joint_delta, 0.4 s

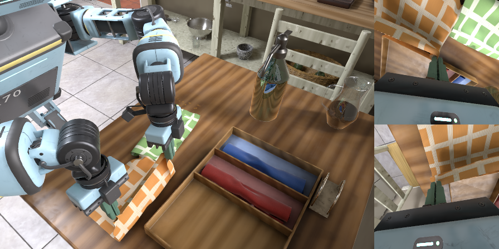R joints 134 18 -95 71 92 -87 -128, 648 -107 871, 14 -2 -99, 1 100 -1, 1. L joints 135 16 -97 67 -83 87 68, 645 97 874, 9 0 -100, -30 95 -3, 2. Torso joints 282. Base. Camera 962 -244 1446, -43 56 -71, 80 60 0

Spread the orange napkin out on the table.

R510571480702412555641499 L511564486677440449593503 T501
